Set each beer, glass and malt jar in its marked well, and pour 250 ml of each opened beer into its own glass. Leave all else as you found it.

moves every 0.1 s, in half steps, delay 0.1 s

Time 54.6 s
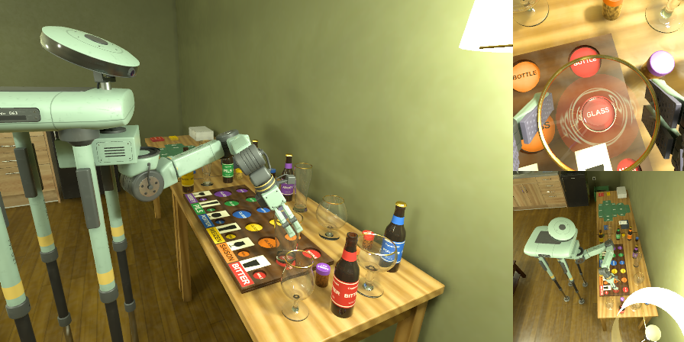C519 R526611456552585510519500402089e474569538

R500508500
R498508500
R500508500
R500508500
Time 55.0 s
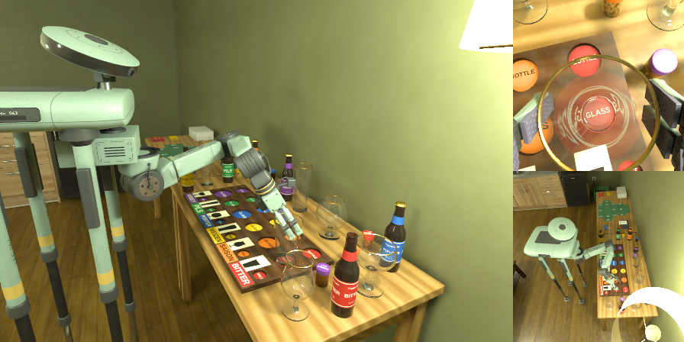C519 R526614456552585510519500402089e474570538

hold
R498500500
hold
hold
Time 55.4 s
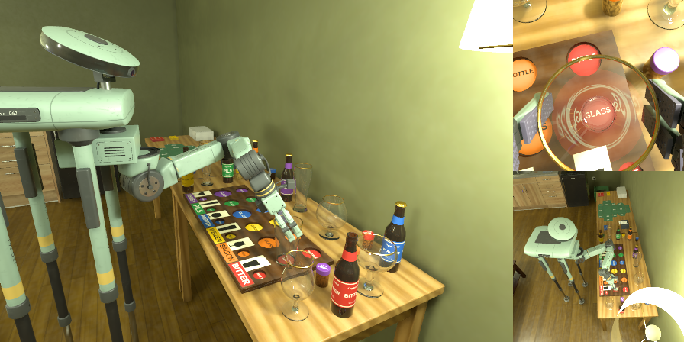C519 R527614456552585510519500402089e474570538

R500502500500500500520
hold
hold
hold
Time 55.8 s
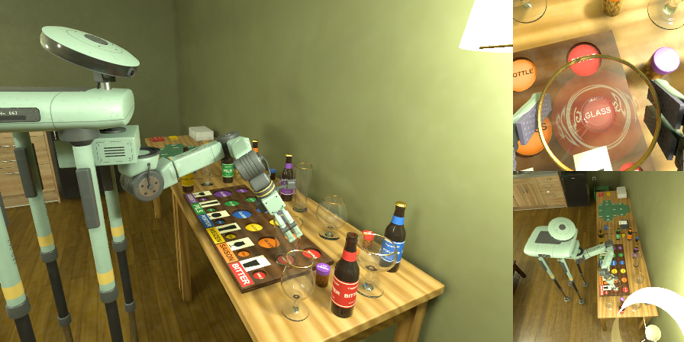C519 R527615456552585510519500402103e474570538

hold
hold
hold
hold
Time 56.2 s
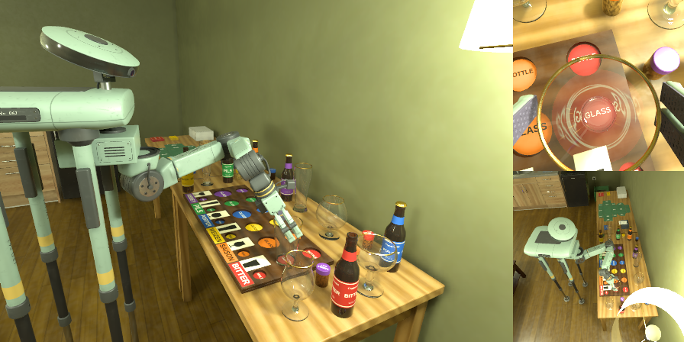C519 R527615456552585510519500402109e474570538

R498476500
R500454502500500500490
R514440507
R535444512500500502471
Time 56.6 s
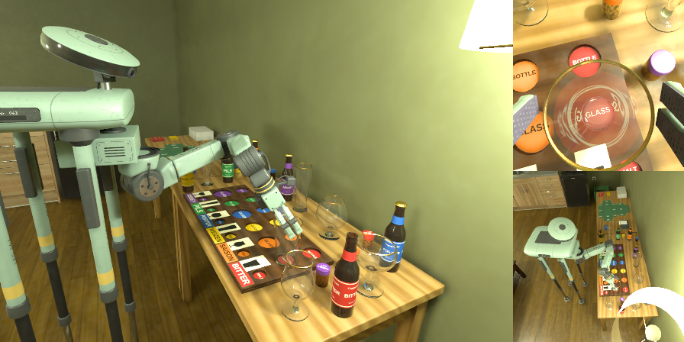C519 R527607457552585510519500402103e473567538

R569462523
R594484531500500500472
R608498538
R610500538500500498489
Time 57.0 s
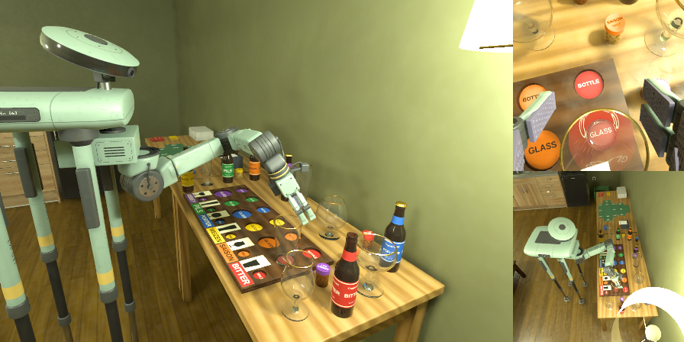C519 R544602462551585510519500402069e474566536

R612500538
R610502536
R608504536
R610510538
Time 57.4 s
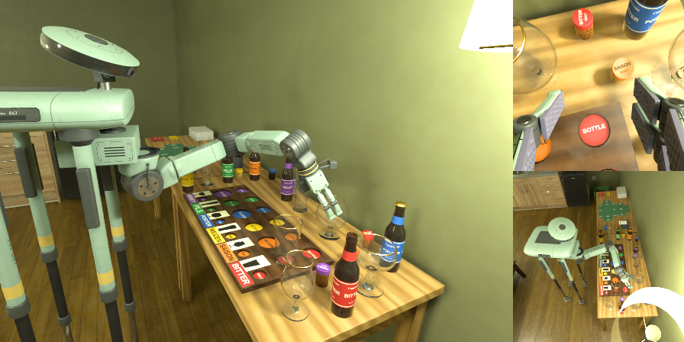C519 R564602469551585510519500402067e478568531

R602526533
R596544531
R586556528502502498500
R578558528
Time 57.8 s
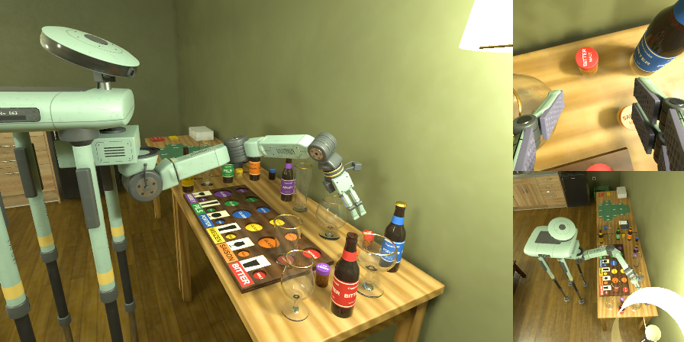C519 R585608476551585510519500402067e484573523

R569556523
R563554520
R551546516
R541538513
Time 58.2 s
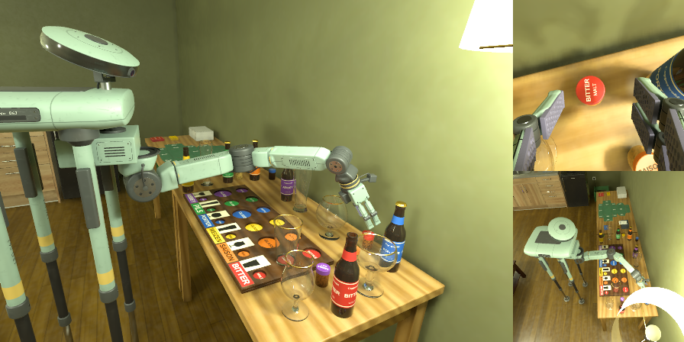C519 R599619481551585510518500402067e488580515

R522522506
hold
hold
R500500500
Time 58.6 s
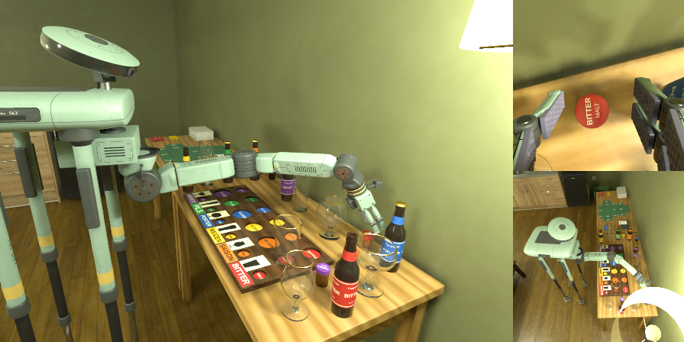C519 R603623482552585510518501402067e489581513

R502504502
R499516508
R497532514498500498496
R499544512
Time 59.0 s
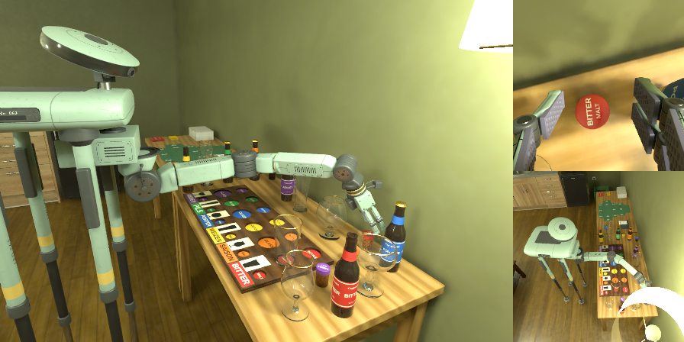C519 R603625483552585510518501402067e489583515

R504546506500500500494
R504544500500500500500
R504536500
R502520502
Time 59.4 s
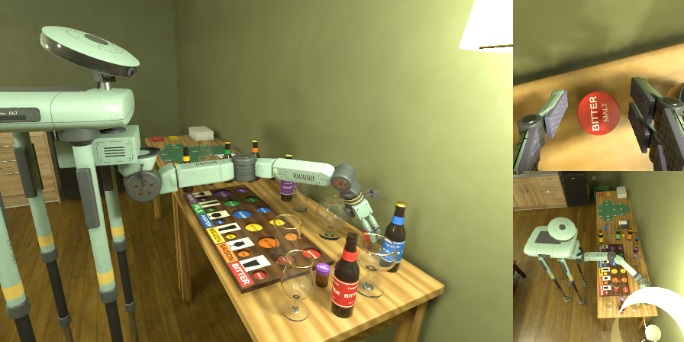C519 R603634484552585510518500402061e489587516

hold
R500500500
R500500500500500500468
hold
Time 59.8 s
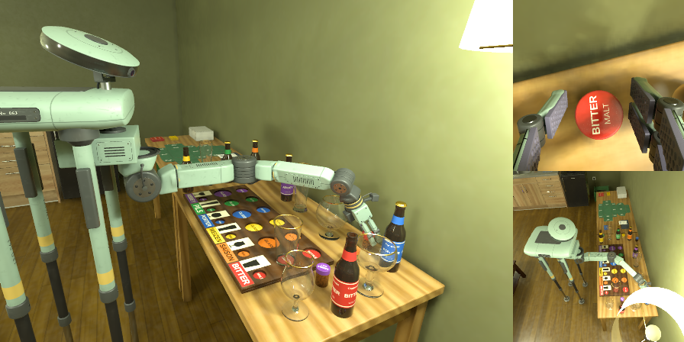C519 R603636484553584510518500402060e489588516

hold
hold
hold
hold
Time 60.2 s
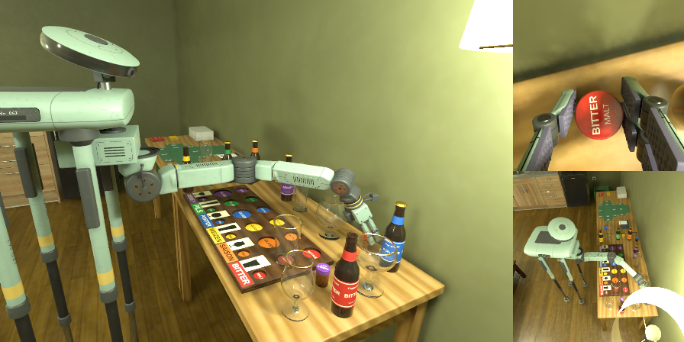C519 R603636484553584510518500402040e489588516

hold
hold
hold
hold
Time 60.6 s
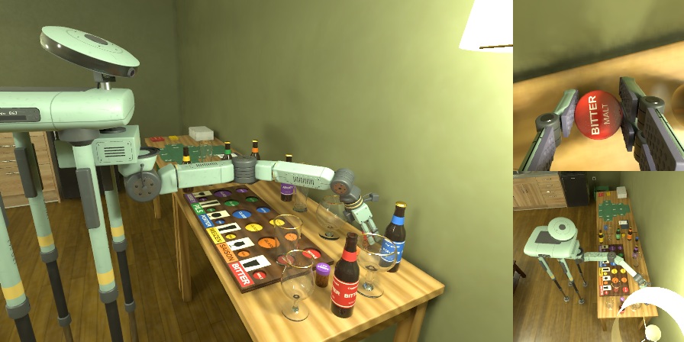C519 R603636484553584510518500402039e489588516

R500494500
R500488500
R500476500
R500470500
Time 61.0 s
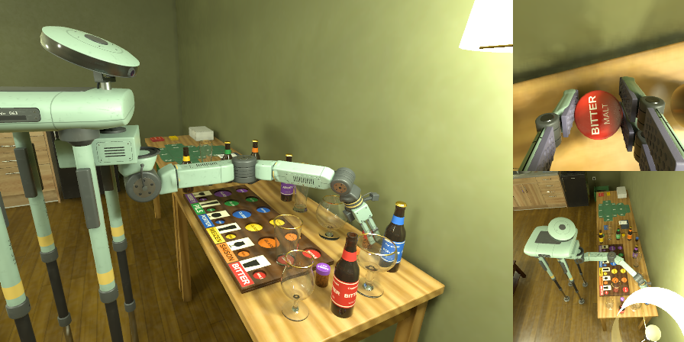C519 R603634484553585510519500402039e489587516

R500468498
R500474498
R500484500
hold
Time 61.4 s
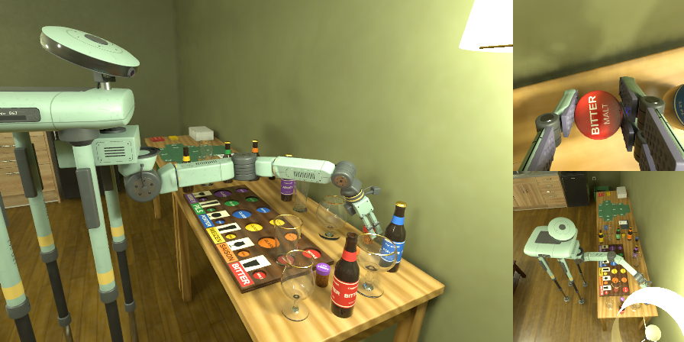C519 R603628484553584510518500402039e489584515

hold
hold
R488482495
R475462488e495488516
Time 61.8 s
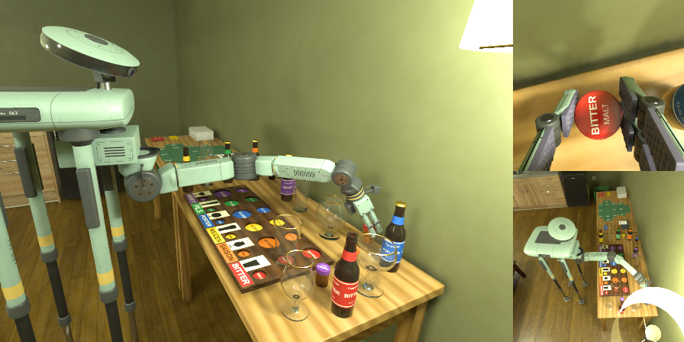C519 R603628484553585510518500402039e489583516

R461438481
R454424477
R446412476
R442408474
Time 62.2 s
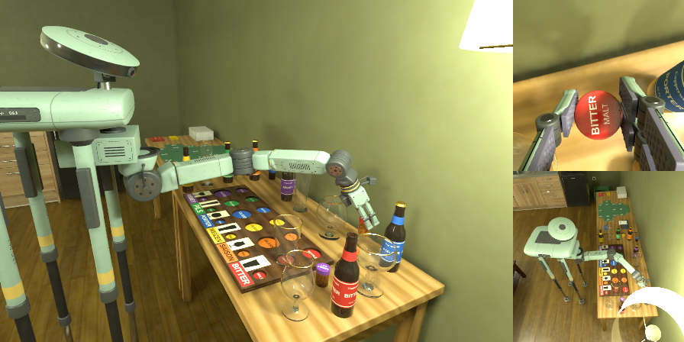C519 R593613480553584510518500402039e486577521

R440408472
R438408470
R434410467
R430416465
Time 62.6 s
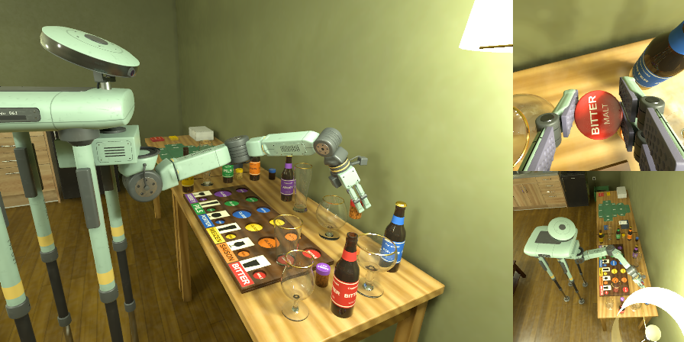C519 R582596474553584510518500402039e482567524

R422428463
R413442458
R405466455
R401486453
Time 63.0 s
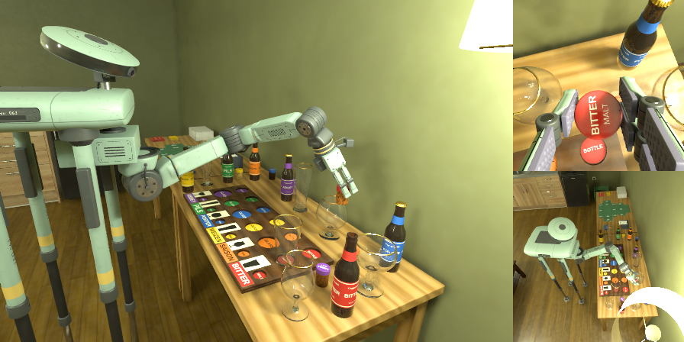C519 R563582465553584510518500402039e477559527

R397498451
R397500451
R395500449e494488500
R395502451e496488494
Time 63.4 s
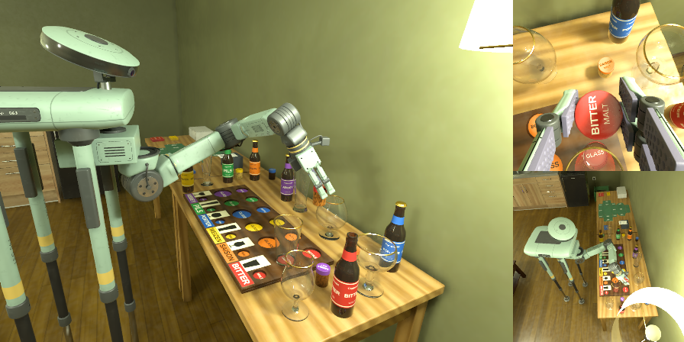C519 R542582455553584510518500402039e474555529

R397502451e499484488
R399506451e501482484
R399516451e506484478
R403532453e508490478
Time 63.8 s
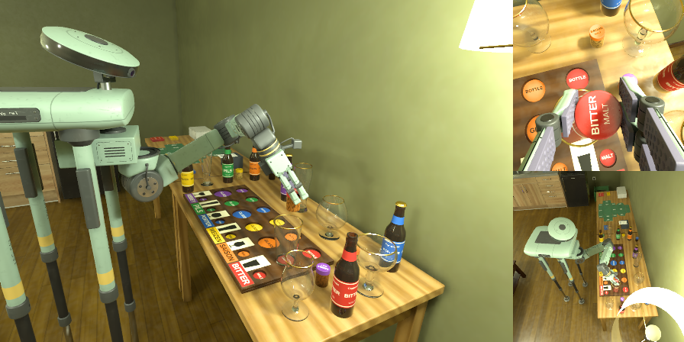C519 R521583446553584510518500402039e474552527

R415554458e514500475
R430574467e518512477
R456590477e521524485
R477600488e519532491
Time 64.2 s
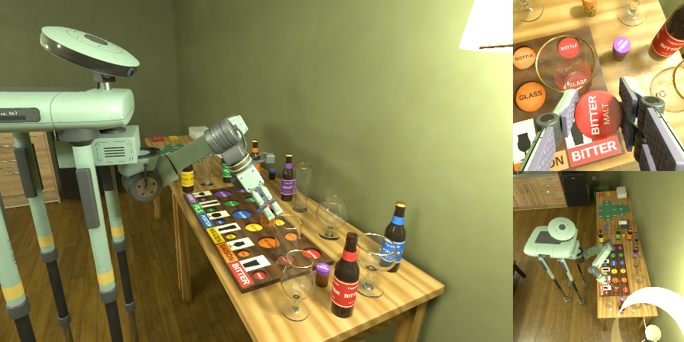C519 R507595439553584510519500402039e477554523

R490604495e518538495
R496600500500500500500e518540497
R498594500
R500590500
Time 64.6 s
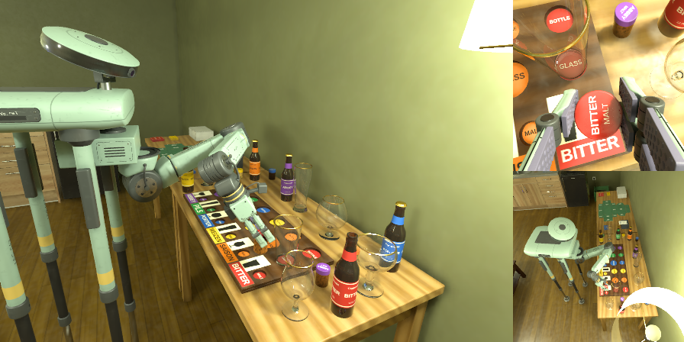C519 R505616438553584510519500402039e481562522

R500572498
R500554500
R498528500
hold
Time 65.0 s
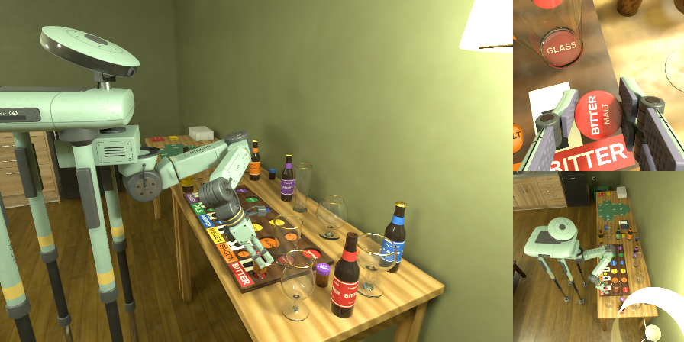C519 R505630438553584510519500402039e483567521

hold
hold
hold
hold
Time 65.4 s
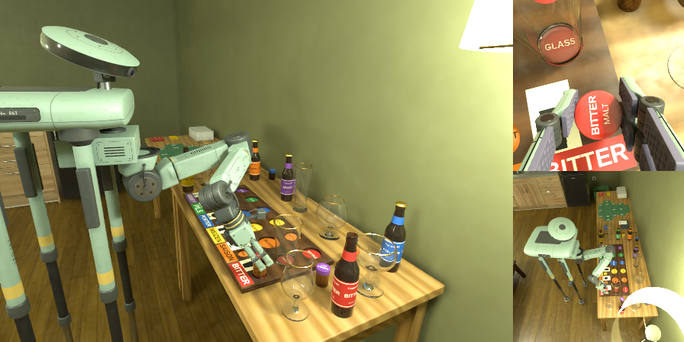C519 R505630438553584510519500402039e483567521

R502502502
R502504502
R502506502
R500508500
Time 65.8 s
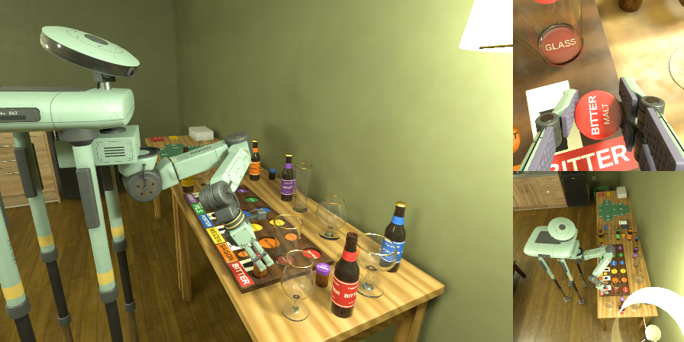C519 R506631439553584510519500402039e483567521

R500510500
R498512500
R498512500
R500510500
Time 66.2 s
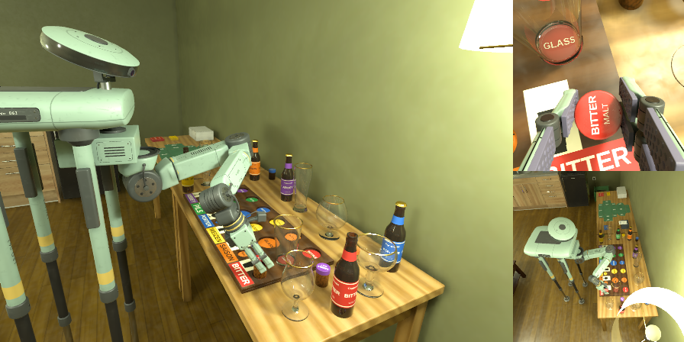C519 R505633439553584510519500402039e484568521

hold
hold
R500500500
hold
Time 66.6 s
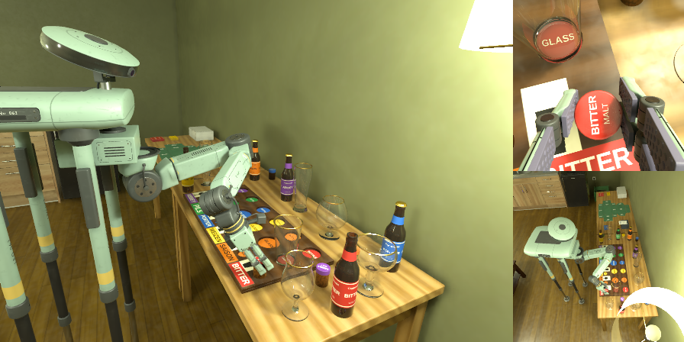C519 R506634439553584510519500402039e484569521

R500500500500500500521
hold
hold
hold
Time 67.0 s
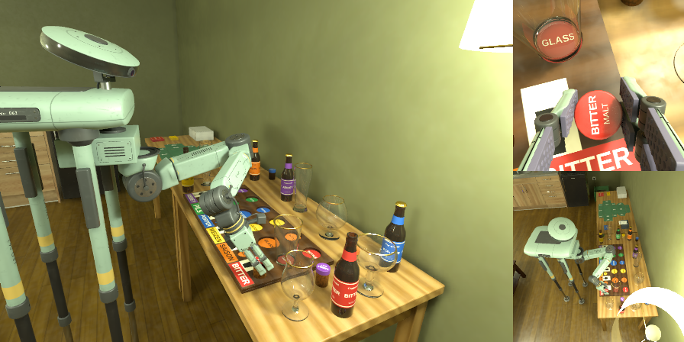C519 R506634439553584510519500402047e484569521

hold
hold
hold
hold
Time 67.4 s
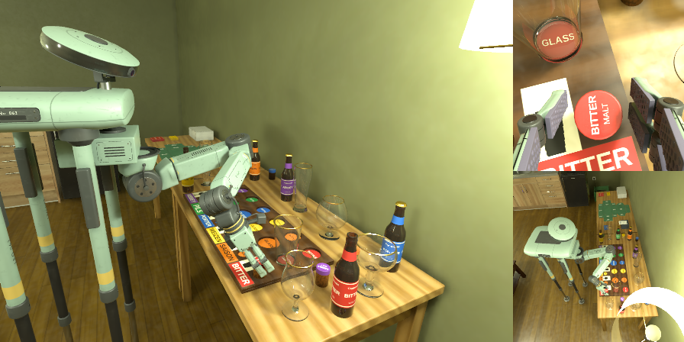C519 R506634439553584510519500402060e484569521

R498480500
R498458498500500502506
R498432494500502502500
R501418486500506502519
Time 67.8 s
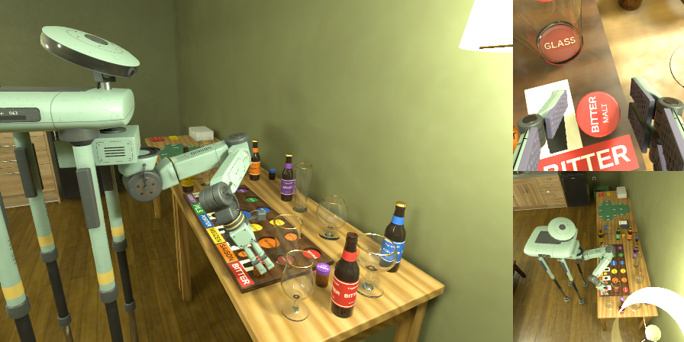C519 R505626438552585510518500402066e483565522

R512408477500510500500
R522406465500512500524
R531406456500516500500
R536416450500516500510
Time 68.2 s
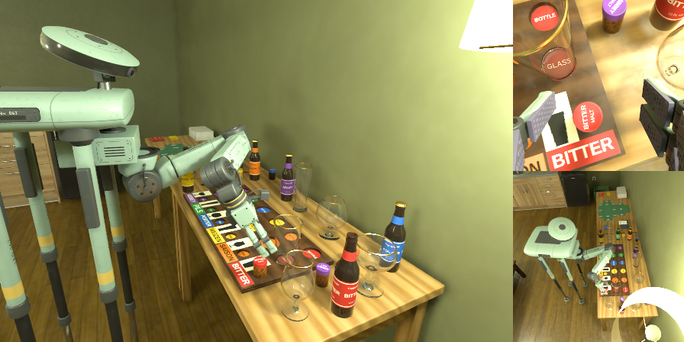C519 R509607432552585505510500400094e481558519

R549444435500516500500
R560474422500516500500
R562496420500514498500e527512436
R555500426500514498500
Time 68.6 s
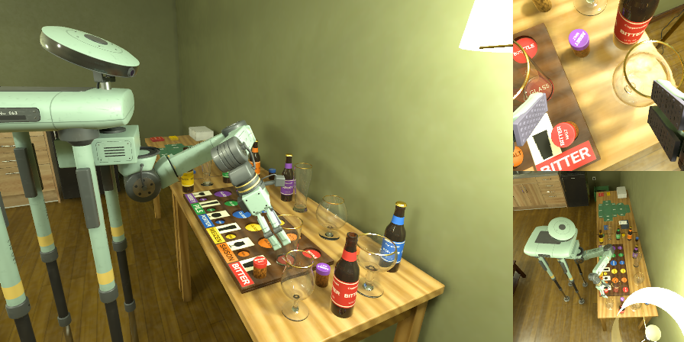C519 R518599419552585500500500400096e485556507

R544502441498512498500
R531502458498508498500
R520502477
hold
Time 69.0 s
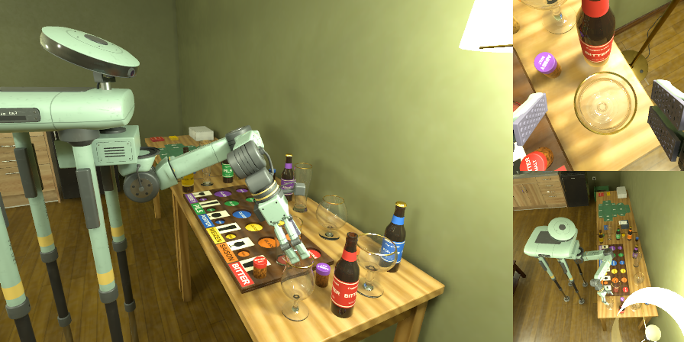C519 R527599408552585497493500400096e487558499

hold
hold
hold
R502520500500500500497
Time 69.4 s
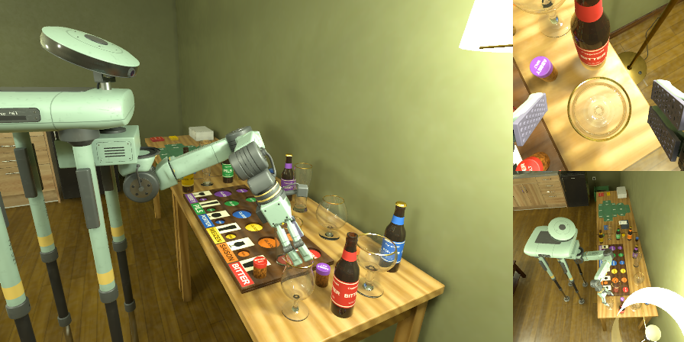C519 R527599408553585496493500400096e487558499

R504540498500500500495
R506554498
R506552498
R504546500
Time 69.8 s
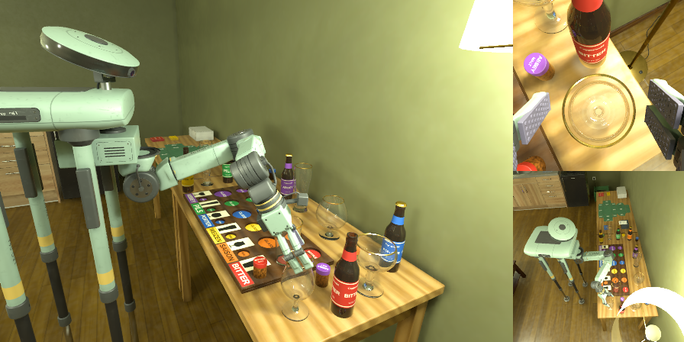C519 R528609407553585496493500400091e489562500

R504538500
R502522500500502500500
hold
hold
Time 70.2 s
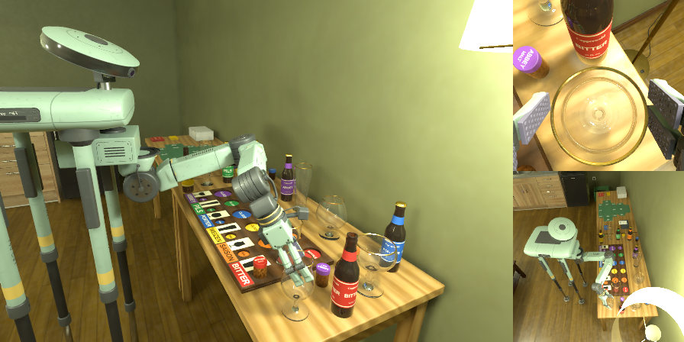C519 R528614407553585496492500400091e490564500

R500500500500500500468
hold
hold
hold
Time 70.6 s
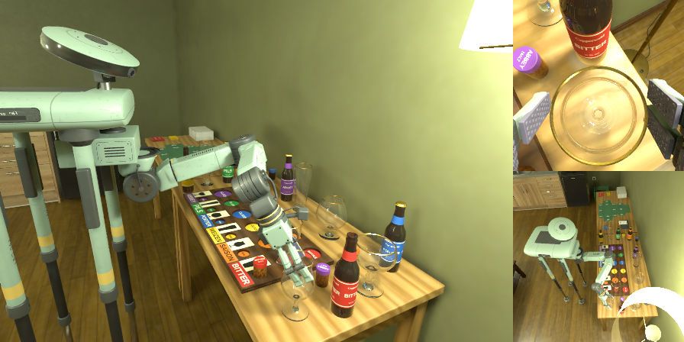C519 R528614407553585496492500400084e490564500

hold
hold
hold
hold
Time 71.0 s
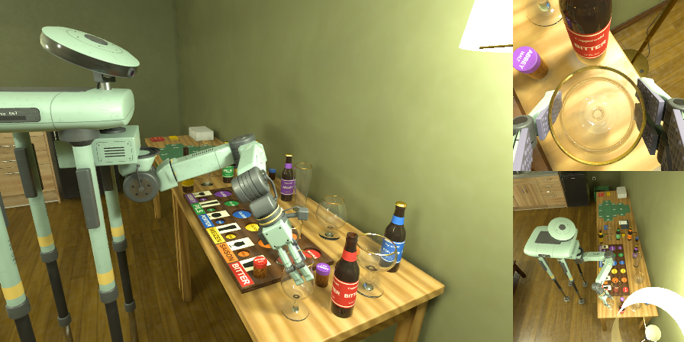C519 R528614407553585496492500400071e490564500

hold
hold
R500494502
R500488502
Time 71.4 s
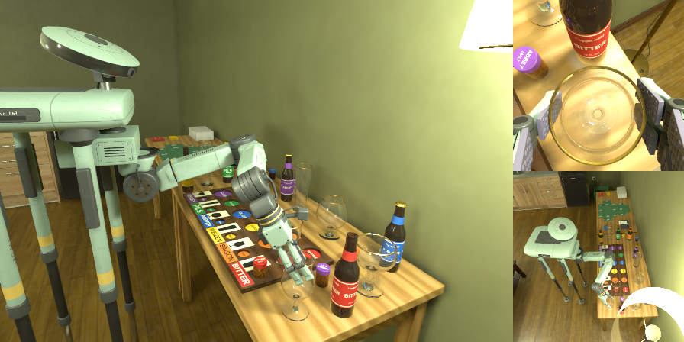C519 R528613407553585496492500400071e489564500

R500476500
R500470498
R500468498
R500472500
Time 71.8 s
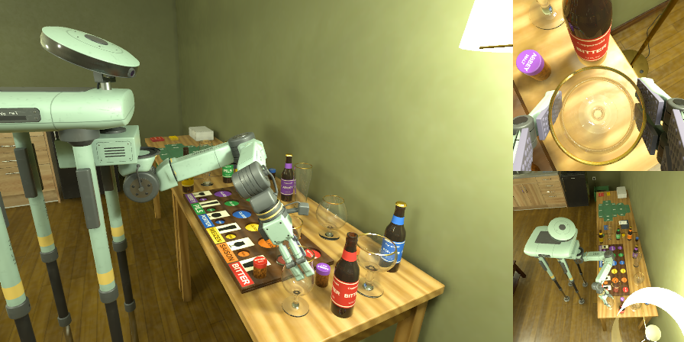C519 R529608407553585496492500400071e489562500

R500482500
hold
hold
R485484509500502500500
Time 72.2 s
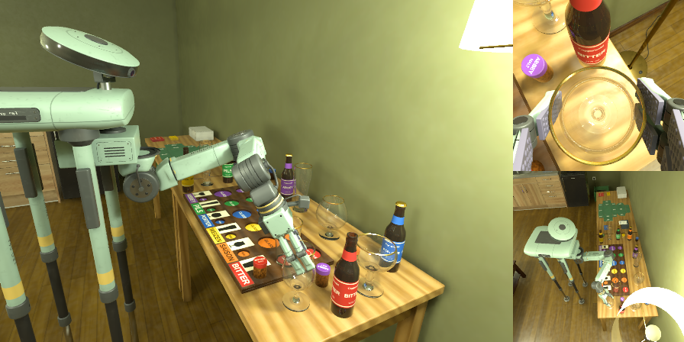C519 R529606407553585496492500400071e488561500

R471466518500506500500
R454444529500508500500
R443434534500510500500
R435428542500512500500
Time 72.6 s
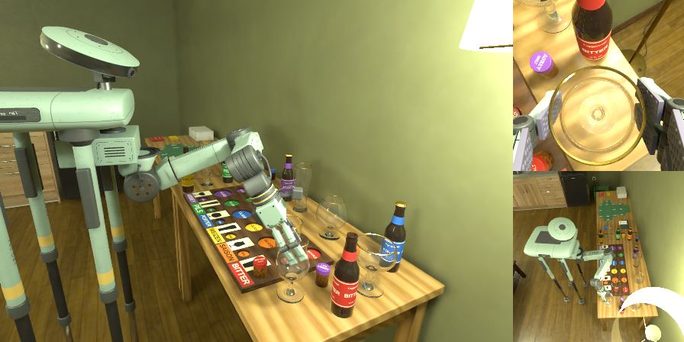C519 R520597412553585493487500401071e485556507

R429422545502514500500e472476552
R429424547502514500500
R428428551502514500500
R426436561500514500500
